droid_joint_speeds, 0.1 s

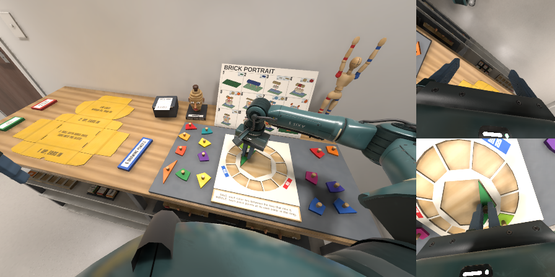R joints 61 52 -73 100 -108 87 -86, 453 -264 53, -1 0 -100, 74 67 -1, 11. L joints 114 80 -103 114 -82 98 -146, 376 383 242, 0 0 -100, 0 100 0, 110. Torso joints 404. Base. Camera 108 -20 534, 69 -17 -71, -24 -97 0

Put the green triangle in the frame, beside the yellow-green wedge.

[-0.01, -0.03, -0.01, -0.03, -0.02, -0.02, 0.00, 1.00, 0.00, 0.00, 0.00, 0.00, 0.00, 0.00, 0.00, 0.00, 0.000, 0.000, 0.000, 0.00]
